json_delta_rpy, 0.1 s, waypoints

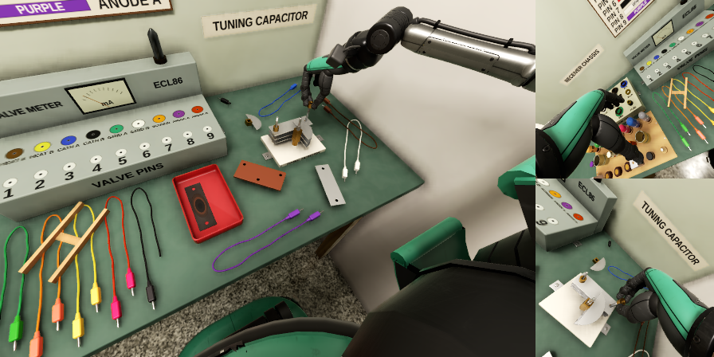R 505 -381 920, 0 1 -100, 98 19 0, 6, tips 15 35 125, 24 55 126, 6 57 126, -10 41 59, -21 41 53. L 320 378 1071, 0 0 -100, -100 0 0, 96, tips 15 12 123, 21 -106 124, 4 -106 125, -13 -107 122, -28 -104 102. Base. Head -28 47. Camera 134 -37 1261, 49 -32 -81, -46 -89 7

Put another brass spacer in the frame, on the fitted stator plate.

{"right": {"position": {"x": 0.6, "y": -0.5, "z": -1.5}, "rotation": {"roll": 0.0, "pitch": 0.0, "yaw": -0.1}, "grip": 0.00, "thumb": {"thumb_x": 0.8, "thumb_y": 7.0, "thumb_z": -2.8}, "index": {"index_x": -1.0, "index_y": -4.1, "index_z": -1.3}, "middle": {"middle_x": -0.1, "middle_y": -3.7, "middle_z": -1.5}, "ring": {"ring_x": -0.2, "ring_y": -0.8, "ring_z": 0.1}, "little": {"little_x": 1.1, "little_y": -0.8, "little_z": 0.6}}, "left": {"position": {"x": 0.6, "y": 0.0, "z": 0.0}}, "base": {"forward": 0.2, "left": -0.2, "turn_left": 0.0}}
